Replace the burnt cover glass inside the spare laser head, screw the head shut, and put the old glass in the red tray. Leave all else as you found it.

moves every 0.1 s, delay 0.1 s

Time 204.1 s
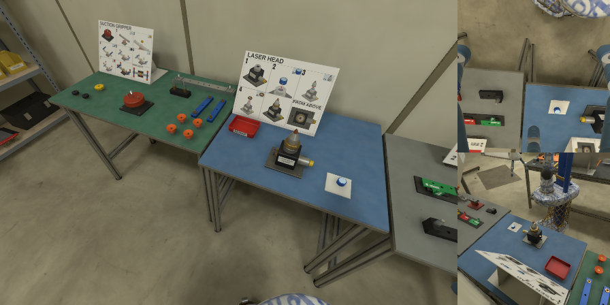C548 R608591265500600500435500576142t500418647i571541647m429541647e546532213

hold
B501503501
B505512502
B510523503
B514534505
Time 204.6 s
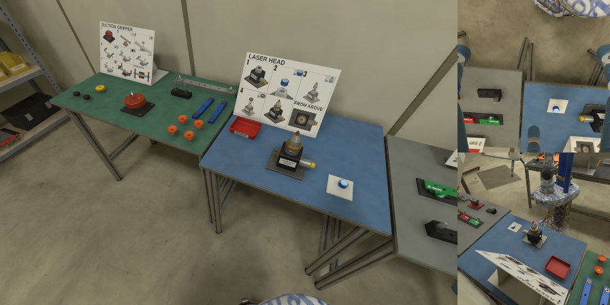C548 R608591265500600500435500576142t500418647i571541647m429541647e546533212

B518543507
B521551509
B523557510
B524560510
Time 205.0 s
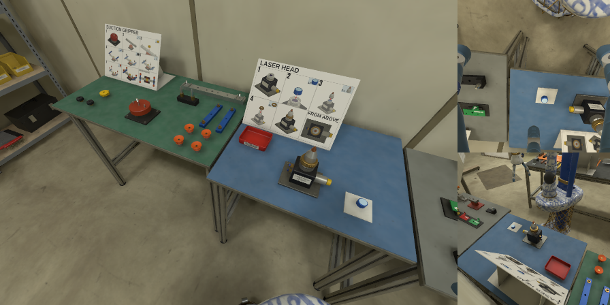C548 R608591265500600500435500576142t500418647i571541647m429541647e547532210

B524560510
B524558509
B522553508
B519546508
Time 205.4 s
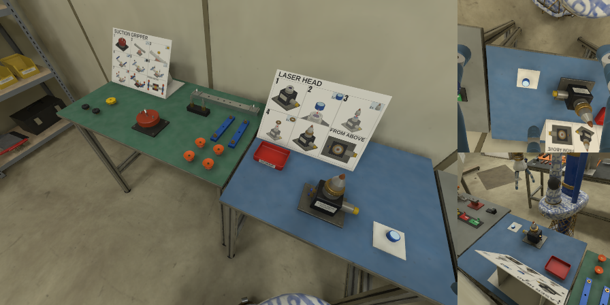C548 R608591265500600500435500576142t500418647i571541647m429541647e547532210

B515538507
B511527504
B507516502
hold
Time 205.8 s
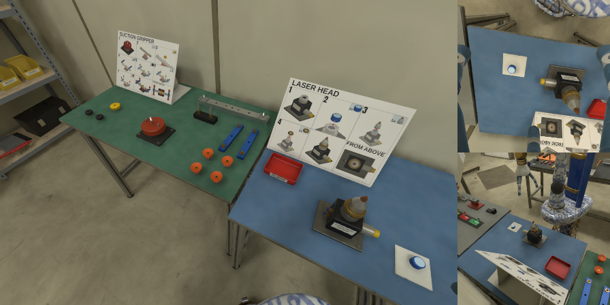C549 R608591265500600500435500576142t500418647i571541647m429541647e546532212

hold
hold
hold
R498502507500514500500t500502500i498499500m502499500
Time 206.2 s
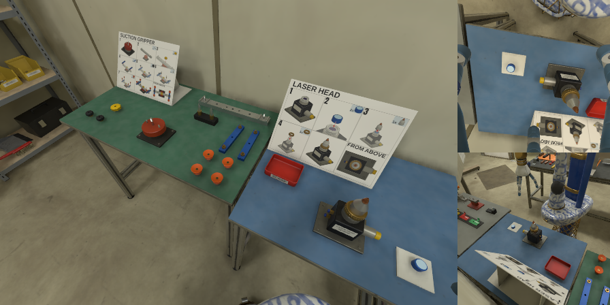C548 R608591265500600500435500576142t500418647i571541647m429541647e546532213

R495504514500529500500t500508500i493496500m507496500
R493506521500541500500t500512500i490494500m510494500
R492507525500550500500t500511500i491495500m509495500
R492508527500554500500t500508500i491495500m509495500
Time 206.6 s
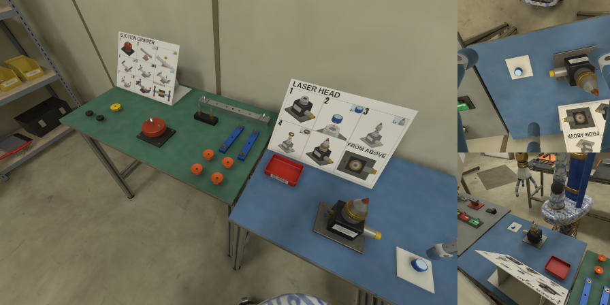C548 R606593272500600500476500597128t500428647i562536647m438536647e546532216

R492508527501554500500t500506500i491495500m509495500
R491508527501554500500t500505500i491495500m509495500
R491507527501554500500t500505500i491495500m509495500
R491507527500554500500t500507500i491495500m509495500
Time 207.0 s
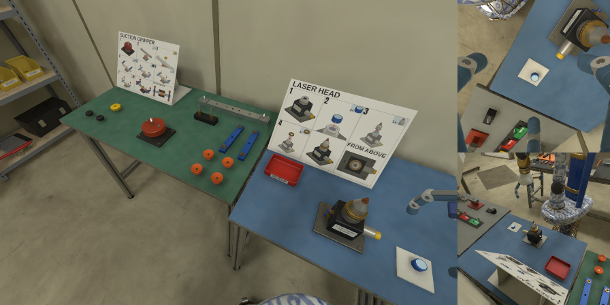C548 R602597284500600499554500584107t500436647i552530647m448530647e549532222

R492508526501554500500t500508500i491494500m509494500
R492508526501554500500t500508500i491494500m509494500
R491508527501555500500t500508500i491495500m509495500
R491509527501555500500t500508500i496498500m504498500
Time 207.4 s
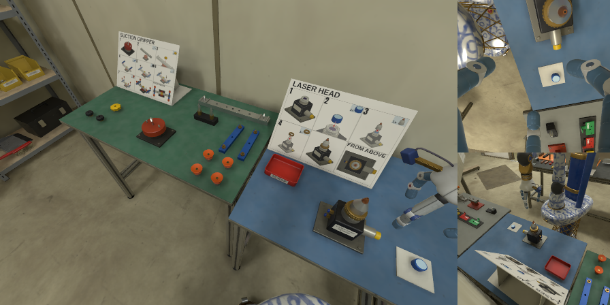C548 R599600295500600499598500519085t500445647i542524647m458524647e552532229

R491510526501554500500t500508500i496498500m504498500
R492512524500554500500t500504500
R492514524500554500500t500505500
R493516523501554500500t500502499i497498499m503498499
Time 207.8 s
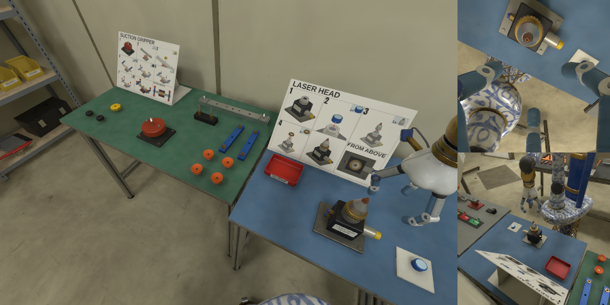C548 R595605306500600499582499442073t500453647i537521647m463522647e555533236

R493518521501555500500t500509498i489494497m511494497
R494521518500555499500t500501500i499499500m501499500
R495523514500552499500t500501500i503502500m497502500
R497521508501544500500
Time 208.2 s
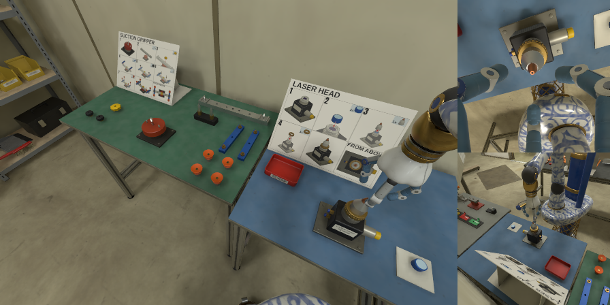C548 R592613315500600499514499401061t500458646i532518646m468518646e557535243

R499516503501533500500
R500509501500518500500
R500503500500506500500
R500500500
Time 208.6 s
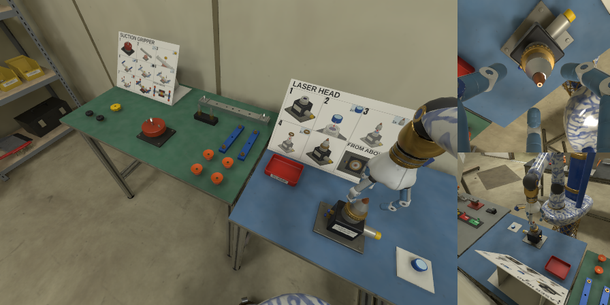C548 R592619317500600500474499403069t500458646i537521646m463521646e558536246

hold
R501501500
R502509498
R503520496
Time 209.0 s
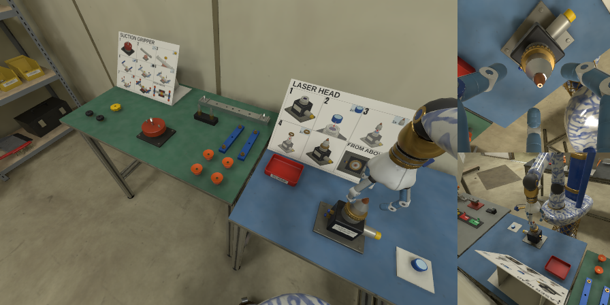C548 R592620317500600500474500403069t500458646i537521646m463521646e558536246

R503529496
R503533497
R501529498
R500523499
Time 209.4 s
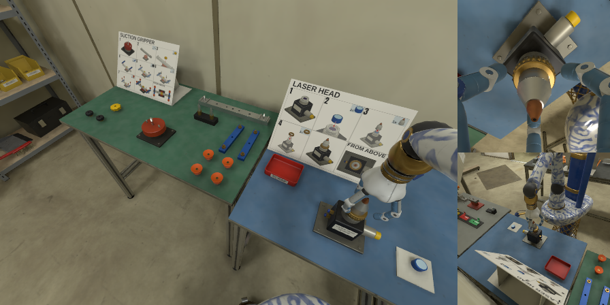C548 R593632315500600500474499403069t500458646i537521646m463521646e559537249

R500512500
R500504500
hold
hold
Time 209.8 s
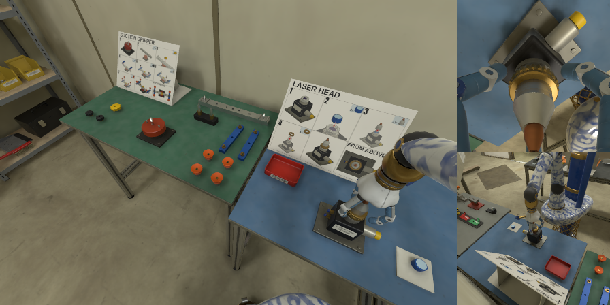C548 R593637315500600500474500403069t500458646i537521646m463521646e560538251

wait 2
Rt500505500i496497500m504497500
Rt500511500i491495500m509495500
Rt500503500i496497500m504497500
Rt500512497i484491496m516491496
